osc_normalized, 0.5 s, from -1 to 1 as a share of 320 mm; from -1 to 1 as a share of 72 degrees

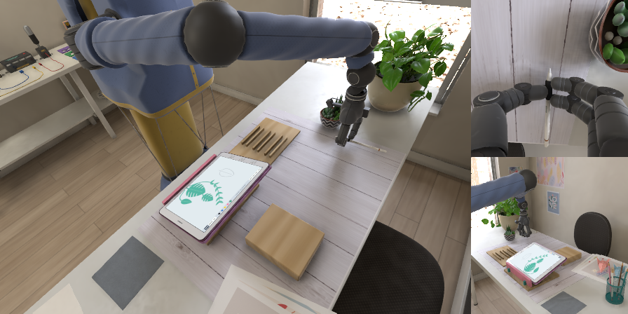R 801 207 35, 2 2 -100, -10 100 2, 3, tips 0 -14 158, 15 11 159, -15 12 159. Base. Camera 1013 -505 698, -53 45 -72, 73 67 -12

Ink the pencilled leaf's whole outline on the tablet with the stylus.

[-0.183, -0.273, 0.135, 0.120, -0.169, 0.300, 1.00, 0.000, 0.013, -0.003, 0.000, -0.009, -0.003, 0.000, -0.007, -0.003, 0.000, 0.000, 0.001]
